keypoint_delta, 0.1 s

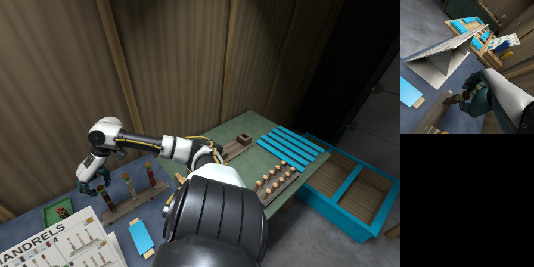R -352 553 364, 0 100 0, -70 0 -71, 28, tips 15 25 124, 24 69 125, 7 69 126, -10 40 66, -22 39 60. Base. Head -79 40. Camera 1559, 0 64 77, 100 0 0

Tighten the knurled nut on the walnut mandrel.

R499500499479499508520499493t501500500i499500500m500500500r500500500l500500500 B500500500 E501500
